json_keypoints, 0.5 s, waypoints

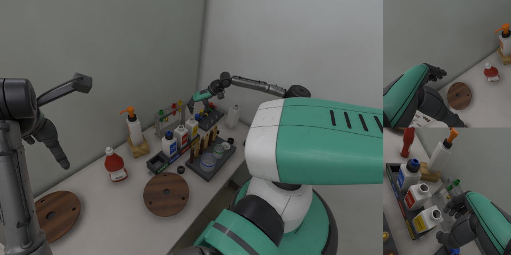R 530 -241 220, 1 2 -100, 80 60 2, 43, tips 15 18 124, 21 76 126, 4 76 125, -13 76 122, -28 78 110. L 481 352 472, 0 -1 -100, -100 0 0, 96, tips 15 12 123, 21 -106 124, 4 -106 125, -13 -107 122, -28 -104 102. Base. Camera 97 348 800, 45 -57 -69, -74 -67 7
{"right": {"points": [529.3, -243.3, 340.1, 505.2, -259.8, 219.5, 555.7, -222.3, 220.7], "thumb": [15.2, 17.9, 124.2], "index": [21.4, 75.7, 125.7], "middle": [3.7, 76.0, 125.3], "ring": [-12.7, 76.3, 121.8], "little": [-27.9, 78.3, 109.5]}, "left": {"points": [481.5, 353.3, 591.6, 423.3, 352.2, 471.7, 539.3, 352.2, 471.5], "thumb": [15.0, 12.0, 123.1], "index": [21.1, -105.7, 124.2], "middle": [4.0, -106.2, 125.3], "ring": [-12.5, -106.9, 121.5], "little": [-28.1, -104.4, 102.2]}, "base": [0.0, 0.0, 0.000]}

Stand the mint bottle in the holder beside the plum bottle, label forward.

{"right": {"points": [504.1, -318.5, 340.1, 473.6, -315.2, 219.8, 536.7, -320.0, 220.3], "thumb": [14.5, 18.0, 124.3], "index": [21.4, 75.1, 125.6], "ring": [-12.7, 76.4, 121.8], "little": [-27.9, 78.5, 109.5]}, "left": {"points": [480.9, 351.6, 592.1, 422.8, 351.6, 472.2, 538.8, 351.6, 472.0]}, "base": [0.1, 0.1, 0.000]}
